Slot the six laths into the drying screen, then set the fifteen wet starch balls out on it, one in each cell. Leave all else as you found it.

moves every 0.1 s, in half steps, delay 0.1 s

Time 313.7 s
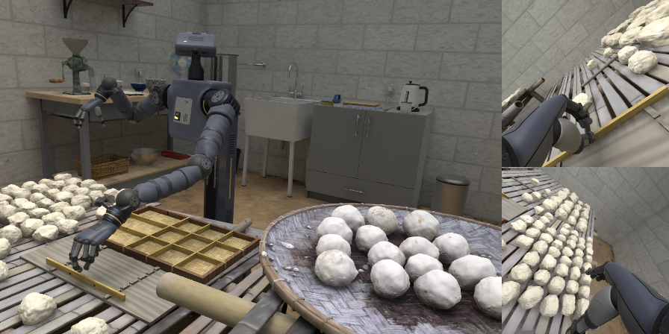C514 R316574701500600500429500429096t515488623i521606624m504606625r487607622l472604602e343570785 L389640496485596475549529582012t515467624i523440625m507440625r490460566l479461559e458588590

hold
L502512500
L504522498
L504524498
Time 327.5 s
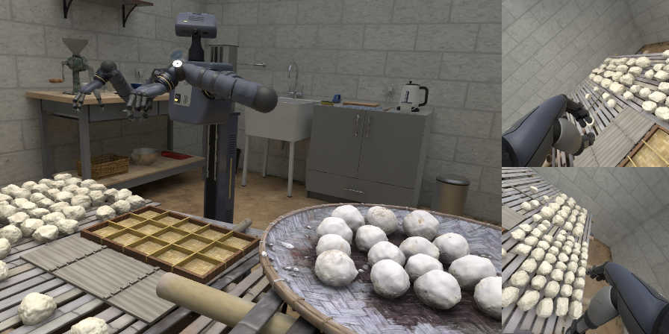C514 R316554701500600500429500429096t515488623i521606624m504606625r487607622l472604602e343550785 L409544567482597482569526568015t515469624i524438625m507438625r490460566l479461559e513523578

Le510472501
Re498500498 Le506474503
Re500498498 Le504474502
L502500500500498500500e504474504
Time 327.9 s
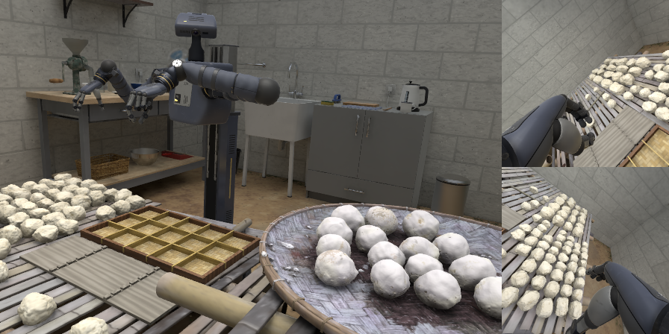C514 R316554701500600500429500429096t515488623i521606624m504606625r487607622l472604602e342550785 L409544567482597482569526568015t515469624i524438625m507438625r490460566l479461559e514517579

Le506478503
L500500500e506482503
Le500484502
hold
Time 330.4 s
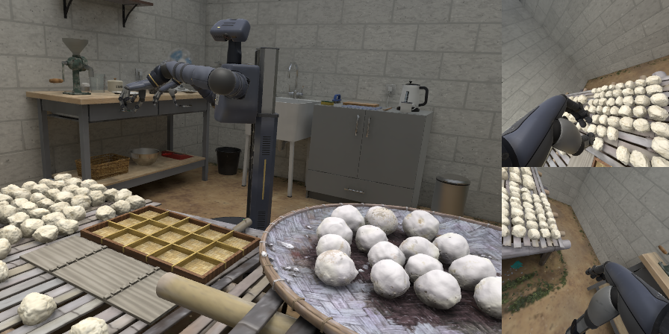C514 R388555805500600500401500486096t515488623i521606624m504606625r487607622l472604602e459551856 L382544641475597496596526514015t515469624i524438625m507438625r490460566l479461559e475511588

B450504417
B450504417
B451504417
B452504419
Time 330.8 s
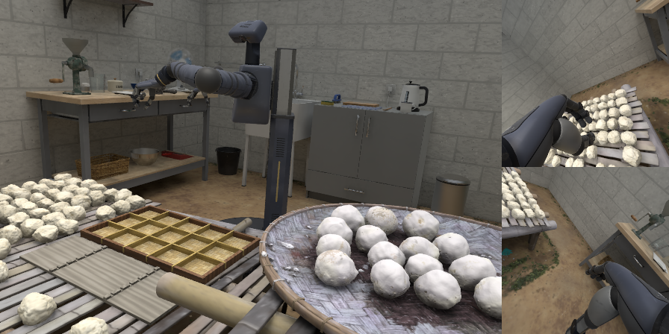C514 R432554830500600500401500511096t515488623i521606624m504606625r487607622l472604602e514551861 L385544673474597503596526489015t515469624i524438625m507438625r490460566l479461559e462511599

B453504422
B455504425
B457504429
B459503433
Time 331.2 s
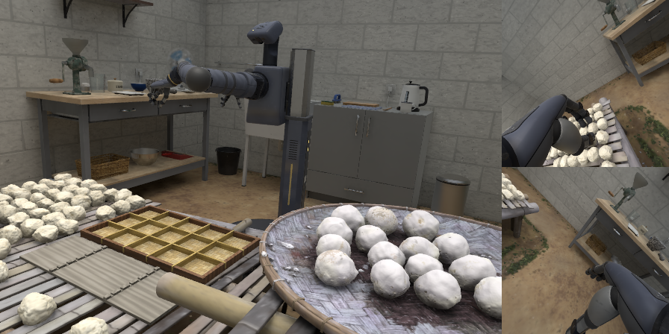C514 R480554843500600500406500535096t515488623i521606624m504606625r487607622l472604602e567551853 L396544702476597509591526466015t515469624i524438625m507438625r490460566l479461559e452511611

R498500499 B461503438
L499500497 B464503441
B468503446
R498500499 B471502453
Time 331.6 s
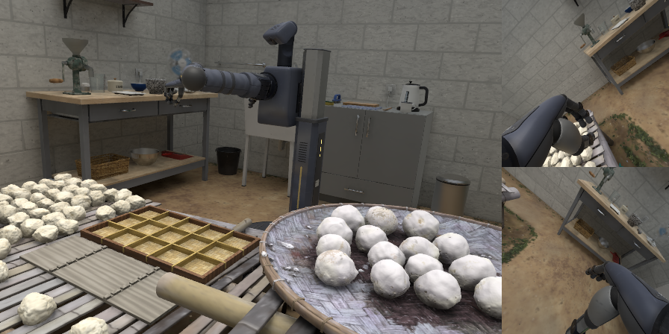C514 R520554844500600500415500553096t515488623i521606624m504606625r487607622l472604602e607550838 L410544723478597514582526449015t515469624i524438625m507438625r490460566l479461559e447511623

L498502499 B475502460
B478502465
R498500500 B482502471
L498500500 B486501479
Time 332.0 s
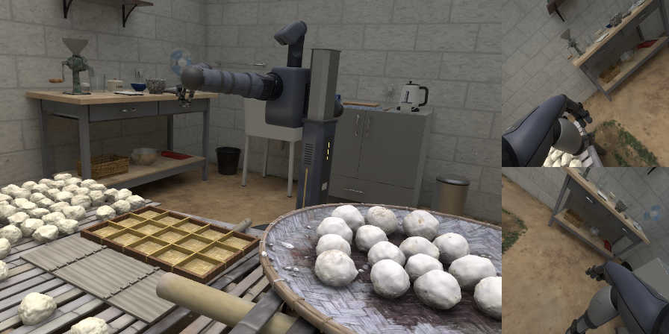C514 R546554841500600500423500564096t515488623i521606624m504606625r487607622l472604602e632550823 L422544735480597516574526438015t515469624i524438625m507438625r490460566l479461559e445511631

R498500502 L498500498 B490501486
R496500501 L496502497500498500500 B494501490
hold
hold
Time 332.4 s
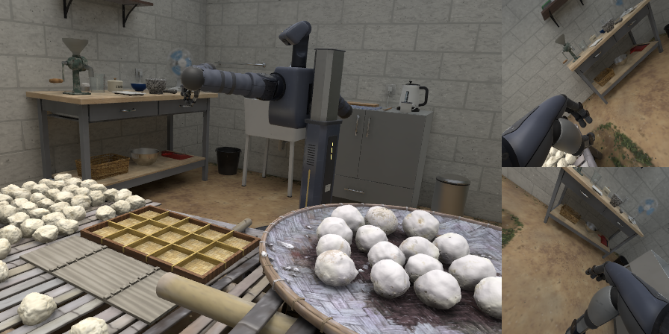C514 R556554838500600500426500567096t515488623i521606624m504606625r487607622l472604602e641550816 L426544738481597517572526435015t515469624i524438625m507438625r490460566l479461559e445511633

hold
hold
hold
hold
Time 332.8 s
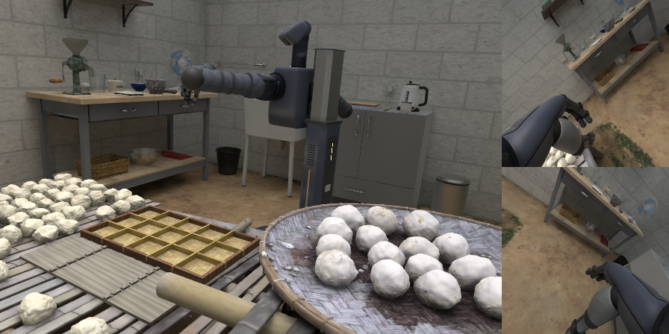C514 R556555838500600500426500567096t515488623i521606624m504606625r487607622l472604602e642550816 L426544739481597517572526435015t515469624i524438625m507438625r490460566l479461559e445511634

hold
hold
hold
B499500501
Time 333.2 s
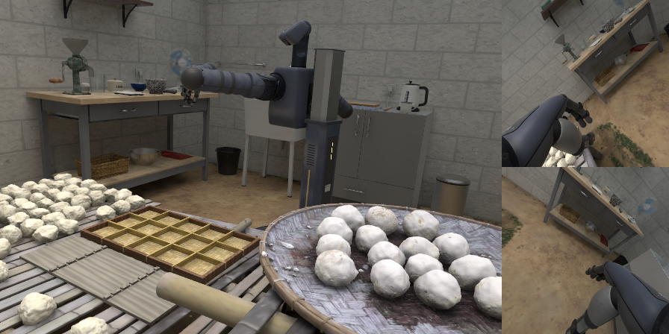C514 R557555838500600500426500568096t515488623i521606624m504606625r487607622l472604602e642550816 L426544739481597517572526435015t515469624i524438625m507438625r490460566l479461559e444511634

B494500503
B485500508
B474500516
B465499526
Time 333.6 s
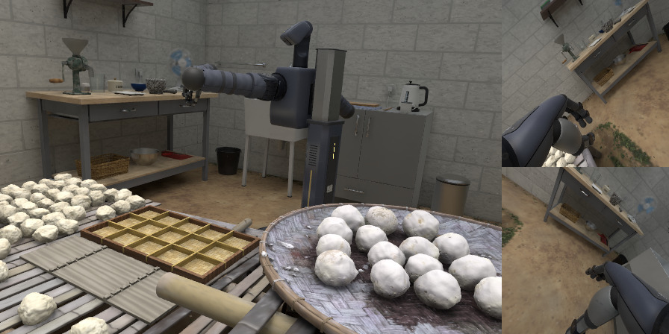C514 R560555836500600500426500568096t515488623i521606624m504606625r487607622l472604602e644550814 L429544737481597517571525435015t515469624i524438625m507438625r490460566l479461559e446511633

B457498533
R498498498 L501498496 B450497535
B443497536
L503498496 B438496537
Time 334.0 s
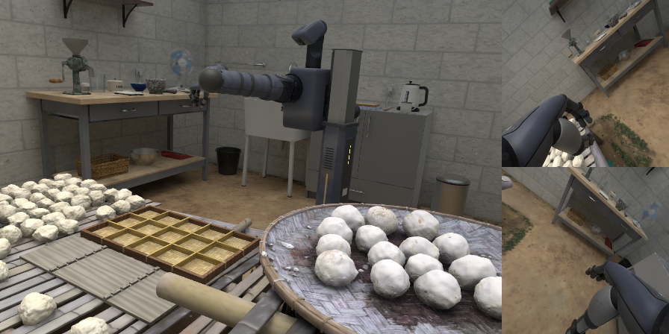C514 R564555822500600500421500562096t515488623i521606624m504606625r487607622l472604602e650550807 L442544713480597516576526441015t515469624i524438625m507438625r490460566l479461559e465511613

B434496538
B432496538
B431496536
L501500503 B431496536
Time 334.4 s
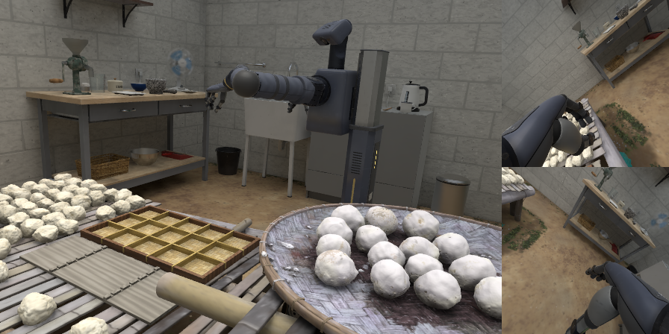C514 R574554802500600500415500553096t515488623i521606624m504606625r487607622l472604602e660549797 L464544680478597513582526449015t515469624i524438625m507438625r490460566l479461559e497511584

B433496533
B436496530
B441497527
B447497523
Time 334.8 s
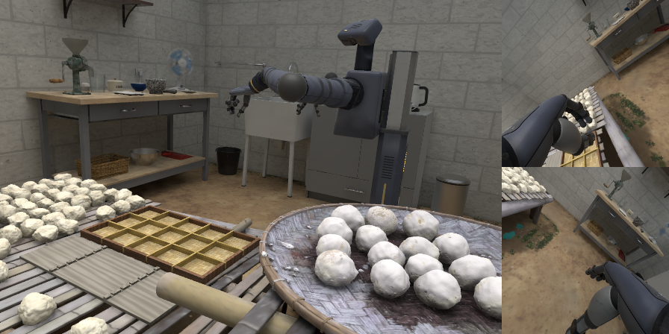C514 R585554784500600500410500543096t515488623i521606624m504606625r487607622l472604602e672550789 L490544651476597511587526459015t515469624i524438625m507438625r490460566l479461559e533511559

B454497520
R499502502 B462498516
L496500503 B471498510
B480498506
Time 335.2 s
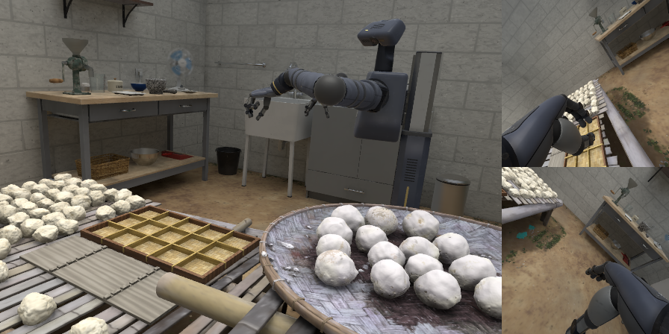C514 R595554773500600500407500537096t515488623i521606624m504606625r487607622l472604602e682550783 L508544635476597510590526464015t515469624i524438625m507438625r490460566l479461559e560511544

B490498502
B499498502
B504499511
B507499525
